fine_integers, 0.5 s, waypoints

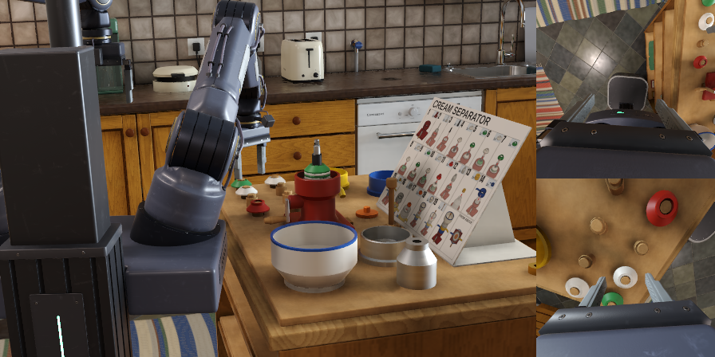R 591 -262 871, -1 0 -100, -69 73 1, 69. L 374 51 1107, 0 0 -100, 0 -100 0, 110. Base. Camera -1197 -342 1328, 97 2 -26, 1 -100 -4
59056,-26241,87140,11611,-29105,-41,6946,37412,5056,110693,-31407,-3,19,11000,0,0,0

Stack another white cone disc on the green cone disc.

60733,-25116,85810,11466,-29220,129,6946,37376,5054,110701,-31411,-2,15,11000,-9,-20,3
